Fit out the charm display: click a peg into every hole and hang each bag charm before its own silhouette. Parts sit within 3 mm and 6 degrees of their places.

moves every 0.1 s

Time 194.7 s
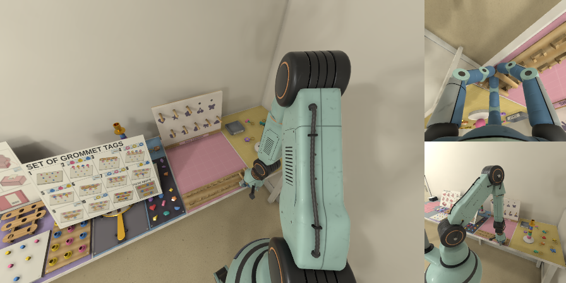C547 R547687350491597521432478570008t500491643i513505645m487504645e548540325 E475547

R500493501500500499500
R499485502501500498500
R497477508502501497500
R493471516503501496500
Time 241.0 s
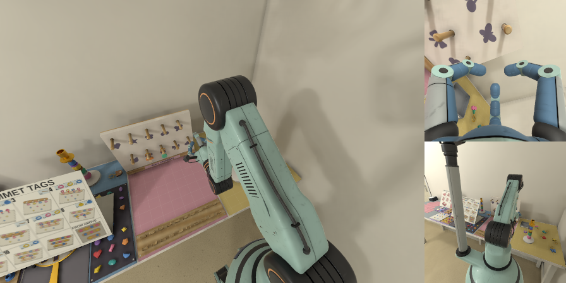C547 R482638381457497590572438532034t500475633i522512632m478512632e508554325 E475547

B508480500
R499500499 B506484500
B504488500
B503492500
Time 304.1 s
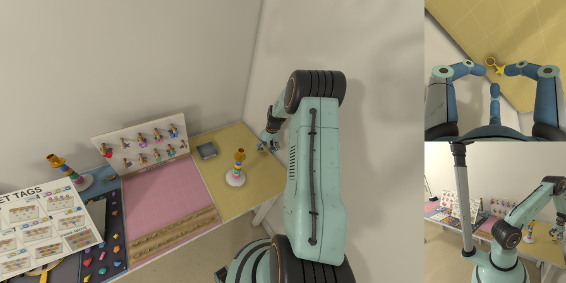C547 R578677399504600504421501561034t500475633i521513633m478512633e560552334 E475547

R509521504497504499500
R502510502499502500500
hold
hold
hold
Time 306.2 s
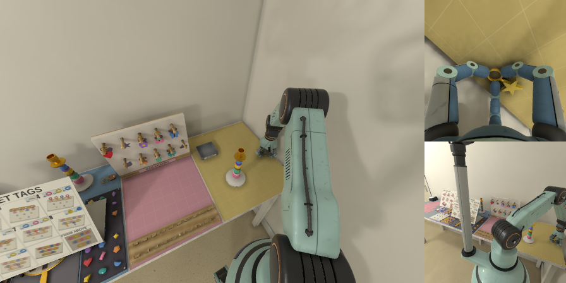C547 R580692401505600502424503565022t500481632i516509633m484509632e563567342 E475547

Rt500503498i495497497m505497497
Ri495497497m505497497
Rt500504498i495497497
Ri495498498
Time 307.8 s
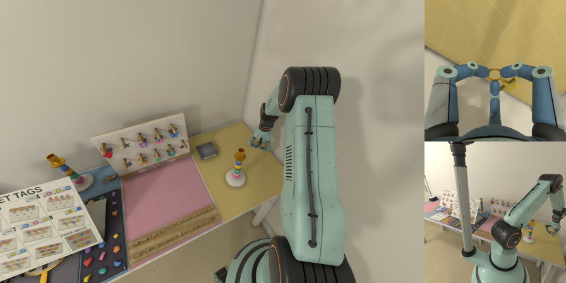C547 R564671398502600505447497585020t500481632i515509633m484509632e555550333 E475547

R445474491501528506500t500502499
R443475491501528507500
R443477490501527508500i498498498
R443479489501528508500m503499498
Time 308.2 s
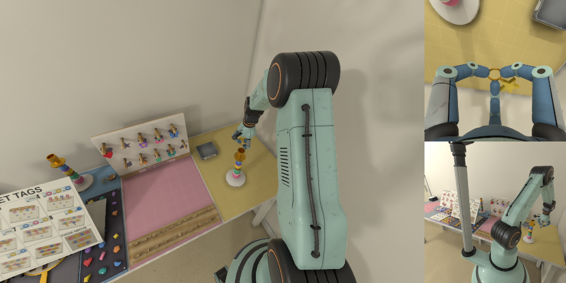C547 R539660394495600508487492599020t500481632i515509633m484509632e544540326 E475547

R443480488501528508500
R442481486502528509500
R443482484503528510500
R444483483503528511500i497497498
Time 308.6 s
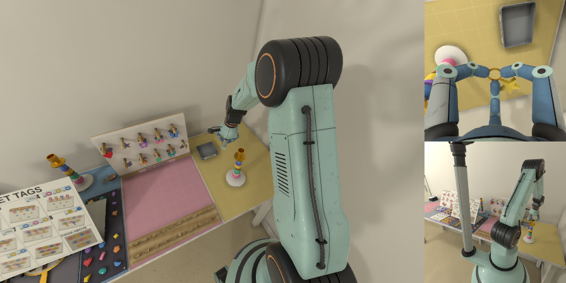C547 R517653388487598514525490596020t500481632i516509632m484509632e535533316 E475547

R444484482504528511500m504498498
R445486481504527512500
R446487480505526514500
R448487480505525515500
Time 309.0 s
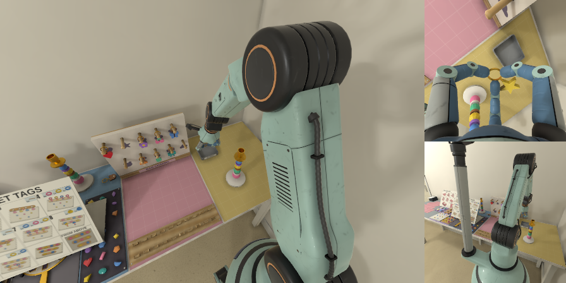C547 R490646379477593529567493574020t500481632i516509632m484509632e528526306 E475547

R449488481505525516500
R449489481505524518500
R450489481505523519500
R452489482505521520500
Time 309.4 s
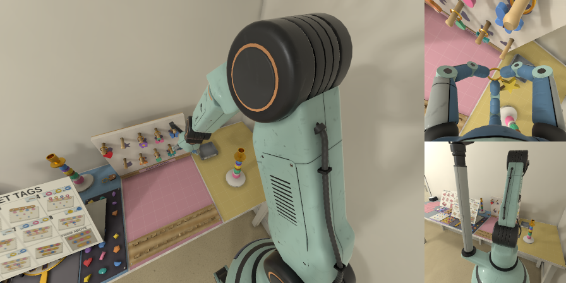C547 R468641371467583546588510546020t500481632i516509632m484509632e523523297 E475547

R452488483505519520500
R451488483505518523500
R453490483505518524500
R455490483505517524500
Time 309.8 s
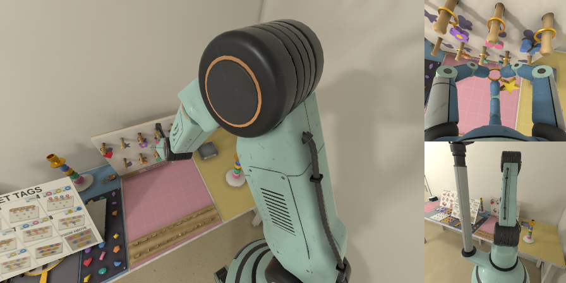C547 R447636364457566562590538521020t500481632i516509632m484509632e515524293 E475547

R457491484505515525500
R459491485504514526500
R460492486504513526500
R463492487505512527500
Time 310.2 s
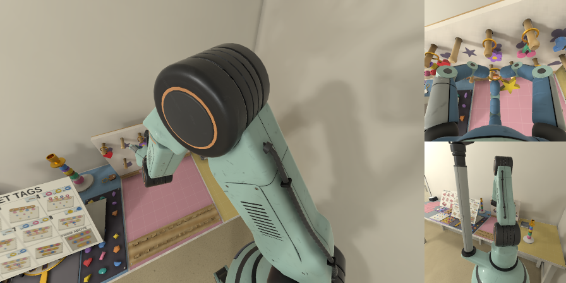C547 R429631358451543575572569507020t500481632i516508632m484509632e503529290 E475547

R465493488505512528500
R468493489505511528500
R471494491505510528500
R477496493505510527500
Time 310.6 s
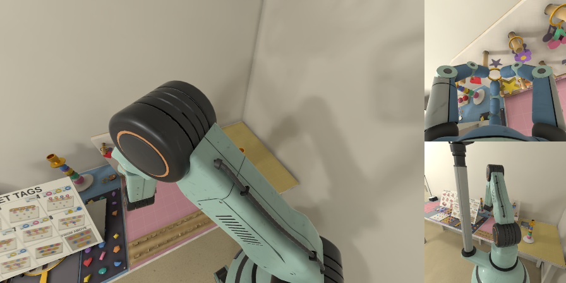C547 R416628354452517586538592503020t500481632i516508632m485509632e488539288 E475547

R483497495505509526500
R490498497505507521500
R495500499503505514500
R498500500502502507500
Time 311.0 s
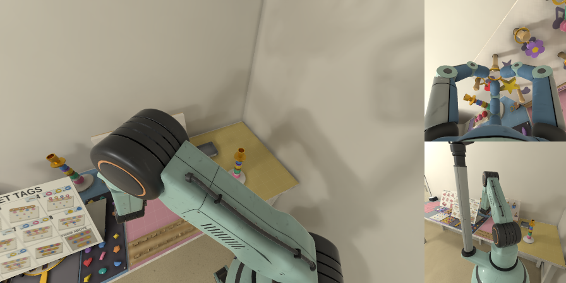C547 R413626353458500591512599506020t500481632i516508632m485509632e478549287 E475547

hold
hold
R499500505502501496500
R497500509503501493500
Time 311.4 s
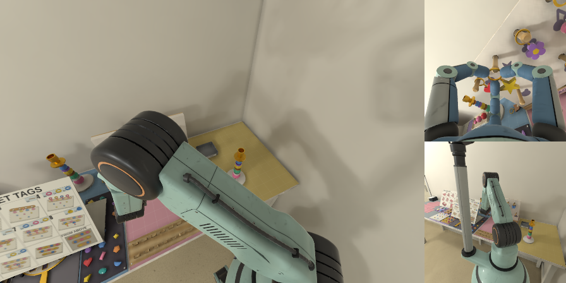C547 R412626354458499591515599508020t500481632i516508632m485509632e477550287 E475547

R495500514502500494500
R494500516501500497500
R493501515
R494502513
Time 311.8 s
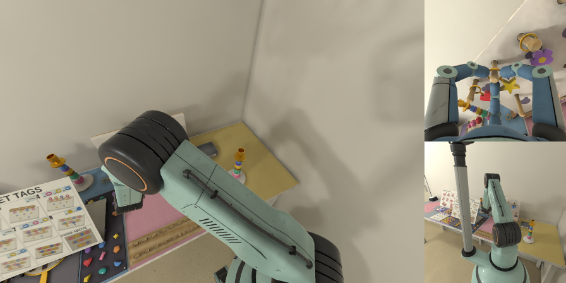C547 R409627360459499591519598510020t500481632i516508632m485509632e477552290 E475547

R495502511
R496502509t500502499i498498499m502499499
Rt500501500i499499500m501500500
Rt500499500i501501500m499501500
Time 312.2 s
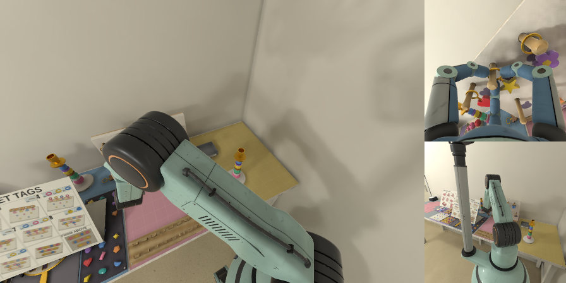C547 R408627363458499591519598510021t500481633i516508633m484509633e477554292 E475547

R500500500t500496500i503502500m497502500
Rt500494500i505503500m495503500
Ri505503500m495503500
hold
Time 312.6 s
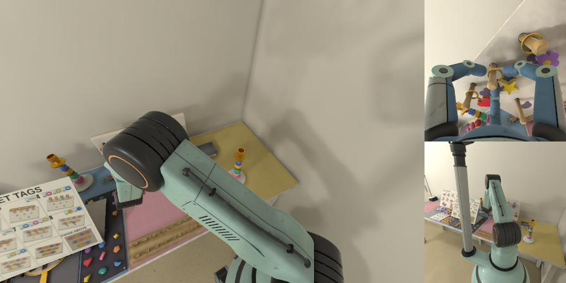C547 R408627363458499591519598510031t500475633i520511633m480511632e477554292 E475547

hold
Ri501501500
hold
hold
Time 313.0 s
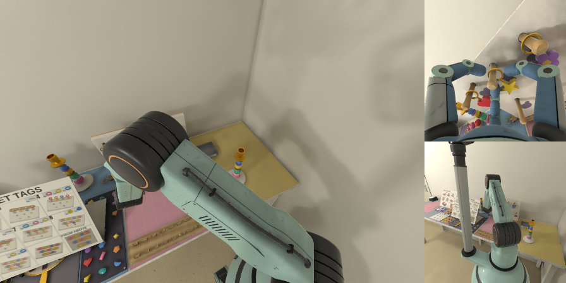C547 R408627363458499591519598510034t500475633i522512633m479512632e477554292 E475547

hold
hold
hold
R503499493
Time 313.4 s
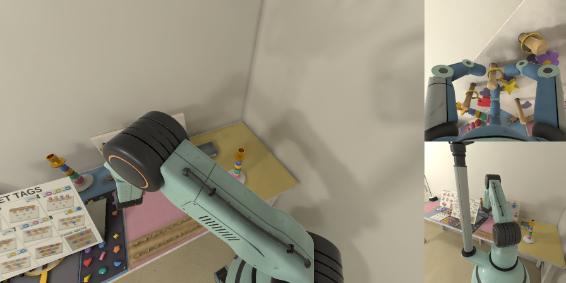C547 R408627363458499591519598510034t500475633i522512633m479512632e477554292 E475547

R506498485
R510498477
R512497474
R508492482500500499500
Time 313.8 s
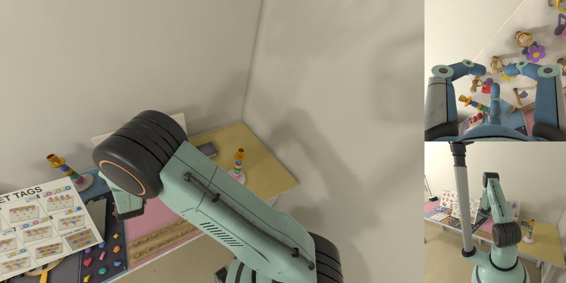C547 R412626353458499591519598510034t500475633i522512633m479512632e477550288 E475547

R503485493499499498500
R501470499
R501456500500499500500
R500449500501499501500
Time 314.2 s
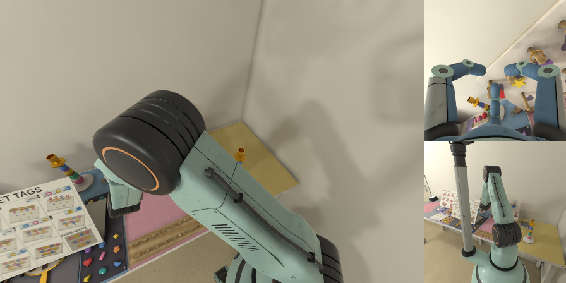C547 R413611353457500590520597509034t500475633i522512633m479512632e485540284 E475547

R500450500502499501500
R500462500502499501500
R500476500
R499490500
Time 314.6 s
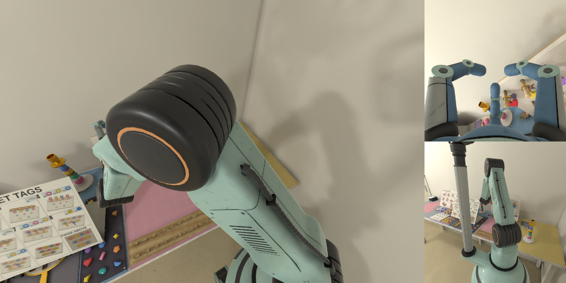C547 R413597352456498590519598511034t500475633i522512633m479512632e494532281 E475547

R499497500
hold
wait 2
B500501500
B501504500
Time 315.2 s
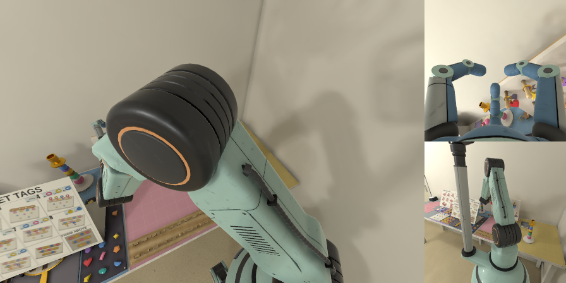C547 R413597352456498590519598511034t500475633i522512633m479512632e494531281 E475547

R500500500 B501507500
B501509500
B502512499
B503515499
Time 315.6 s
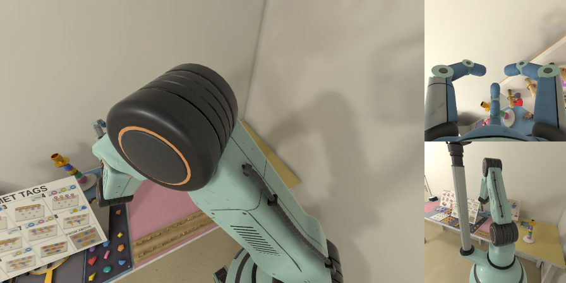C547 R413596353456498590519598511034t500475633i522512633m479512632e494531282 E475547

B503517500
B503519500
B503522499
B503524499
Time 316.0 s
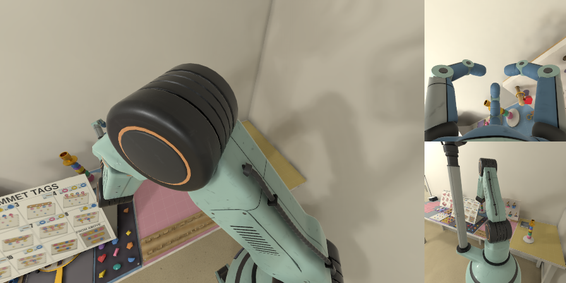C547 R413596353456498590519598511034t500475633i522512633m479512632e495531282 E475547

B504526499
B505528499
B505530499
B505532499
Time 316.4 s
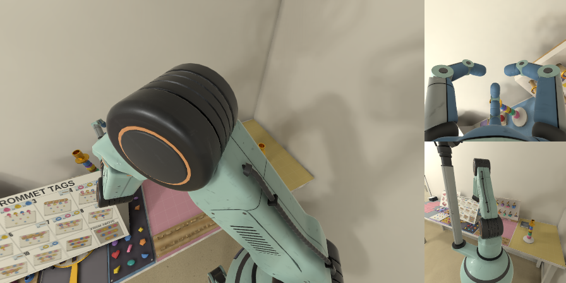C547 R413597353456498590519598511034t500475633i522512633m479512632e496531282 E475547

B505533499
B505535499
B505536499
B506537499
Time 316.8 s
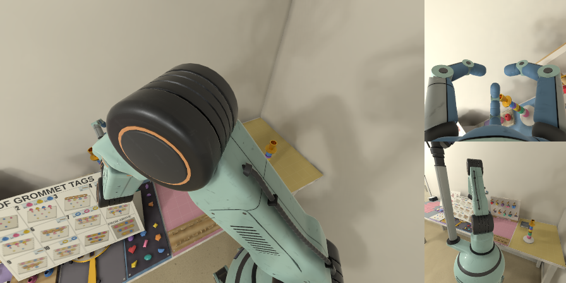C547 R413596353456498590519598511034t500475633i522512633m479512632e496531282 E475547

B506538499
B506539499
B506539499
B506539498
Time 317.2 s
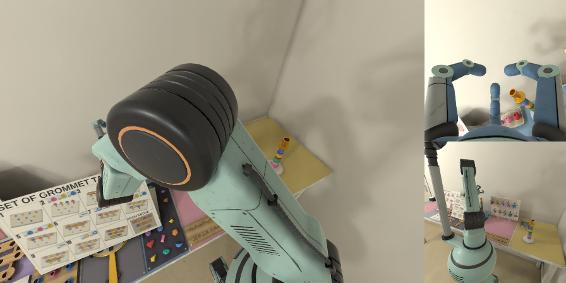C547 R413597353456498590519598511034t500475633i522512633m479512632e496531282 E475547

B506540498
B506540499
B506539499
B506539499
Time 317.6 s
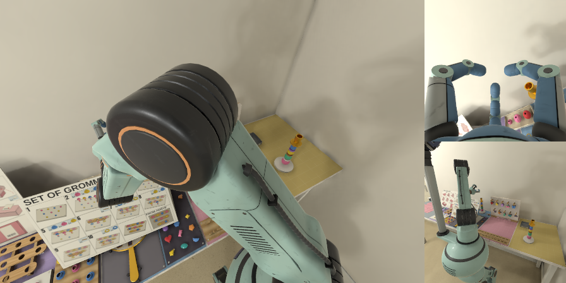C547 R413597353456498590519598511034t500475633i522512633m479512632e496531282 E475547

B506538499
B506537499
B506537499
B506536499
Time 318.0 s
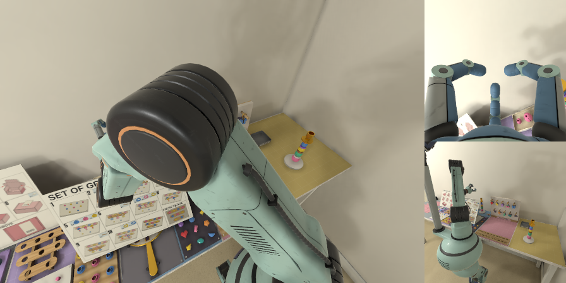C547 R413597353456498590519598511034t500475633i522512633m479512632e496531282 E475547

B505534499
B505533499
B505531499
B505529499
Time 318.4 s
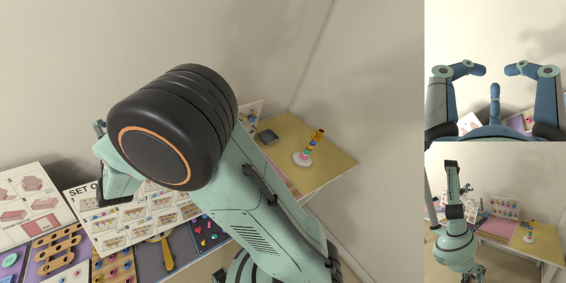C547 R413597353456498590519598511034t500475633i522512633m479512632e496531282 E475547

B504527499
B504525499
B504524499
B503521499
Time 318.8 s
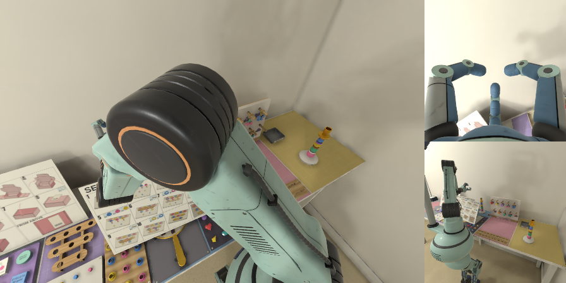C547 R413597353456498590519598511034t500475633i522512633m479512632e495531282 E475547

B503519499
B503516500
B502513500
B501511500
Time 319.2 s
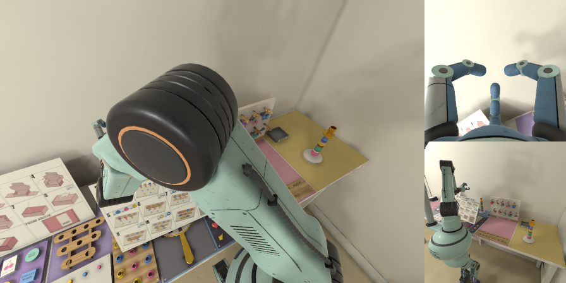C547 R413597353456498590519598511034t500475633i522512633m479512632e495531281 E475547

B501509499
B501506500
hold
hold
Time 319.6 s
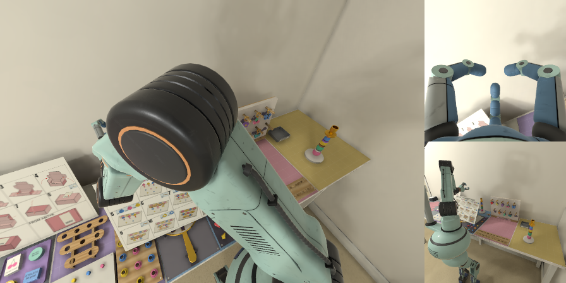C547 R413597353456498590519598511034t500475633i522512633m479512632e494531281 E475547

hold
hold
hold
R501504501500499495500
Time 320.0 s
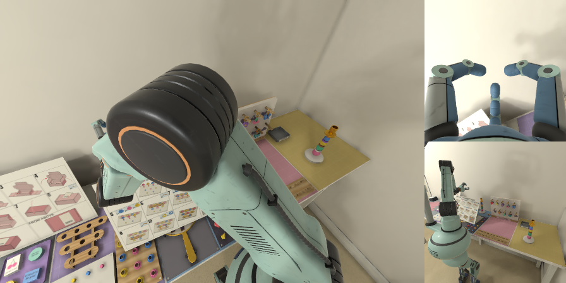C547 R413597353456498590520597512034t500475633i522512633m479512632e494531281 E475547

R504507503500497489500
R508512505499494482500
R511517507499491476500
R512520507500490473500
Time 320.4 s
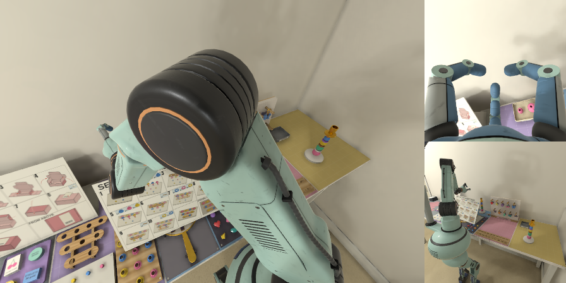C547 R416602354449511586542590514034t500475633i522512633m479512632e499528283 E475547

R512521508500489472500
R512521508500488472500
R513521507501487472500
R514520507501486473500
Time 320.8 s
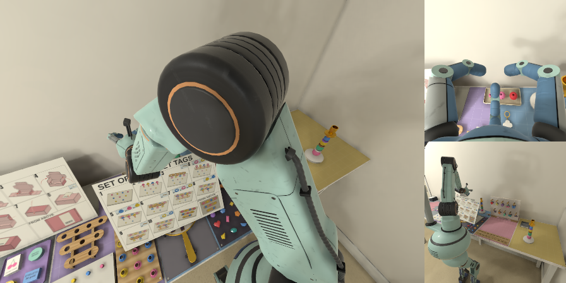C547 R421613358444535575574561528034t500475633i522512633m479512632e506525285 E475547

R514520507500485474500
R515521507500484474500
R515521507501483475500
R516521508501482475500
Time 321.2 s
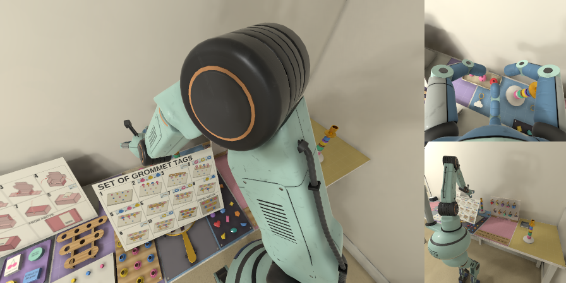C547 R428623361444556562583529549034t500475633i522512633m479512632e511524288 E475547

R516522508500481476500
R516521507500480477500
R517521506500480478500
R515518505500483482500
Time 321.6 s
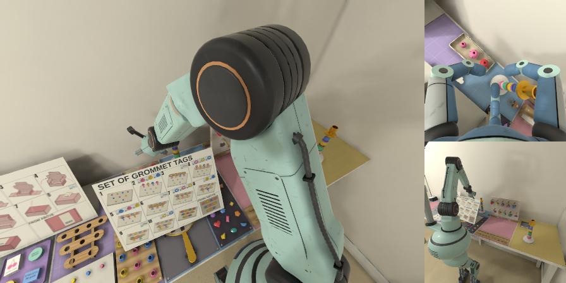C547 R434632363449572548572504569034t500475633i522512633m479512632e512525293 E475547

R513515504500486486500
R511513503500487488500
R514515504500484487500
R518520504500479484500
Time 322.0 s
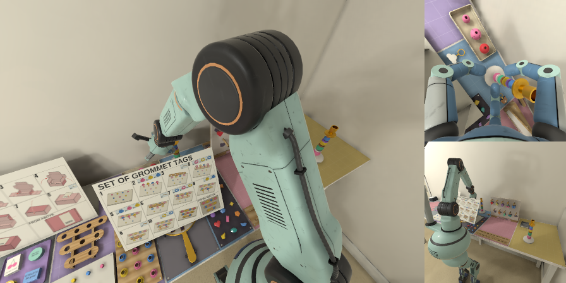C547 R441640364457583536550489586034t500475633i522512633m479512632e512527297 E475547

R521523504500476483500
R522523503501475483500
R524524502502473484500
R523523501502473485500
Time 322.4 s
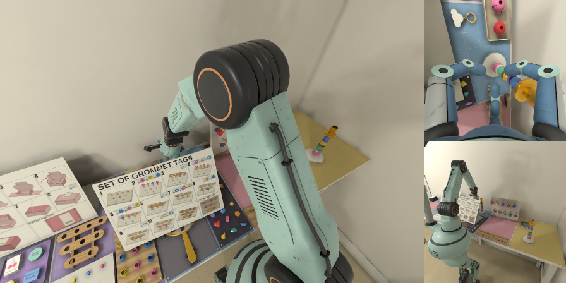C547 R450649365466591525515479597034t500475633i522512633m479512632e512531303 E475547

R523522501502473486500
R523521503503473487500
R524520506504473488500
R525520508504472489500
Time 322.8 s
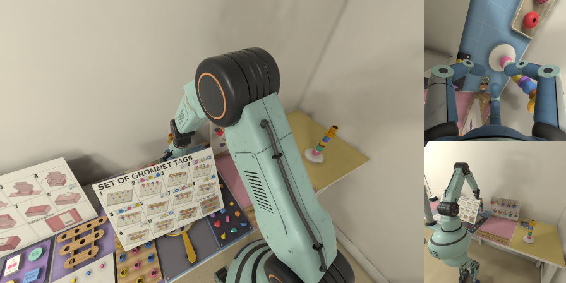C547 R462660367477596517465476591034t500475633i522512633m479512632e511535309 E475547

R527521513503472489500
R528521519502471489500
R527521525501471490500
R526522529500472490500
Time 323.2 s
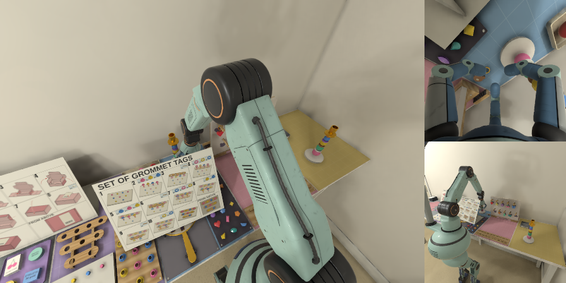C547 R474669376486598511427482566034t500475633i522512633m479512632e512542317 E475547

R521523532499472490500
R514524533497472490500
R507522526495478491500
R501518517495486493500
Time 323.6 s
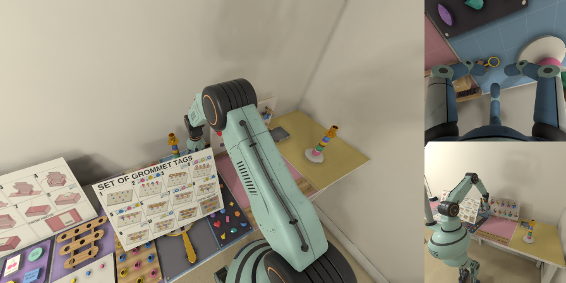C547 R479679388497600502407497536034t500475633i522512633m479512632e511556328 E475547

R499511508497493496500
R499504502
hold
R499500500500500500500
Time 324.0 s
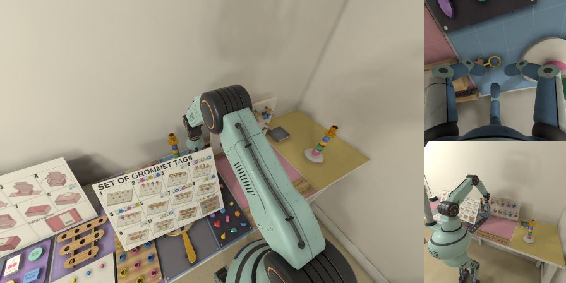C547 R479681389500600500405500532034t500475633i522512633m479512632e510561331 E475547

hold
R500500500
R500503500500503500500
R500509500500507500500
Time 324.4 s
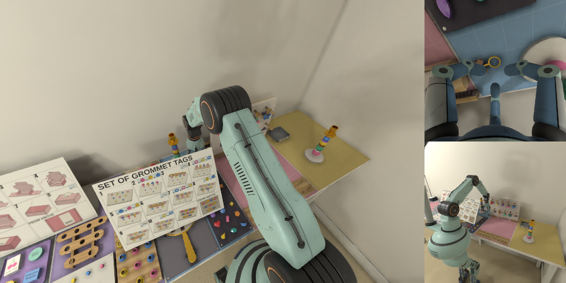C547 R479682389500600500406500535034t500475633i522512633m479512632e509562331 E475547

R500516499500510500500
R500521498500511500500
R500521499501508500500
R501518499501504500500
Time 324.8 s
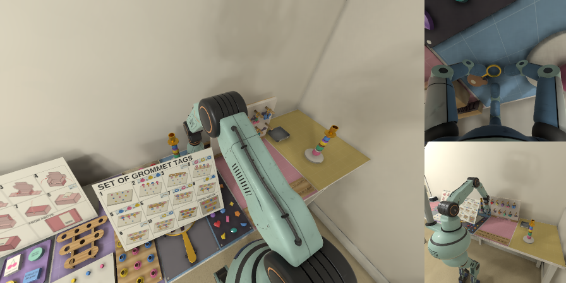C547 R479690389500600500411500547034t500475633i522512633m479512632e508567333 E475547

R501511500500501500500
R500504500
hold
Rt500502500i499499500m501500500
Rt500506500i495498500m504498500
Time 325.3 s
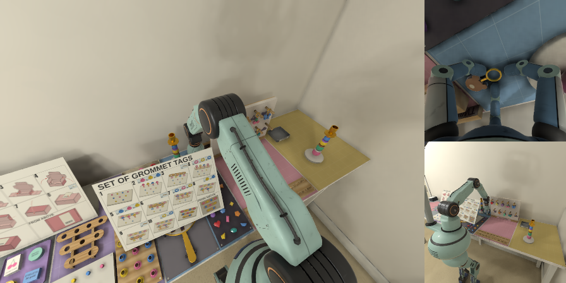C547 R479692389500600500412500547034t500475633i522512633m479512632e508569334 E475547

hold
Ri495498500m504497500
Rt500499500i499499500m501499500
Rt500501499i497497498m503498498
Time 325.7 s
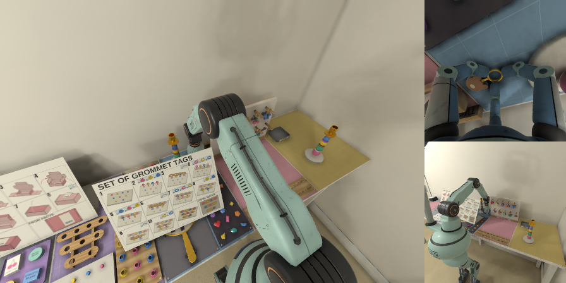C547 R479692389500600500412500547024t500480633i517510633m483510633e508569334 E475547

Ri497498498m504498498
Rm503498498
Rt500502499m502499499
Ri497499498m503499499
Ri497498498
